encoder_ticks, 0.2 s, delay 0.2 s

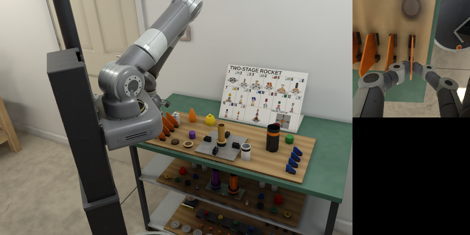R joints -24 60 44 125 -98 43 -97, 231 368 90, 1 0 -100, -76 -65 -1, 0, tips 0 -12 176, 30 120 162, 0 10 178, -30 122 159. Torso joints 907. Base. Camera -65 -970 912, 26 83 -50, 94 -34 -9
1772,2733,2543,3472,937,2535,948,0,0,-12,176,30,120,162,0,10,178,-30,122,159,907,0,0,2048

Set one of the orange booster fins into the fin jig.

1788,2716,2562,3483,957,2545,933,0,0,-2,172,30,109,169,0,-4,171,-30,109,168,907,0,0,2048
